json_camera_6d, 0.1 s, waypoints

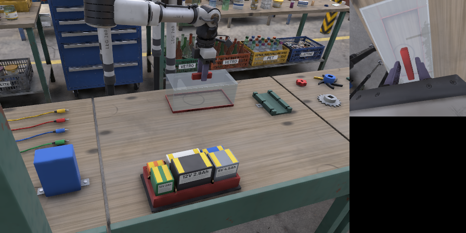R 106 -161 1056, -4 80 59, 25 58 -77, 38. Base. Camera 1413, 4 -80 -59
{"arm": {"position": [0.106, -0.161, 1.056], "rotation": [0.967, -0.119, 0.226, 0.252, 0.583, -0.773], "gripper": 0.038}, "base": [0.000, 0.000, 0.000]}

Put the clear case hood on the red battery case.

{"arm": {"position": [0.106, -0.160, 1.057], "rotation": [0.964, -0.118, 0.237, 0.261, 0.581, -0.771], "gripper": 0.000}, "base": [0.001, 0.000, 0.000]}
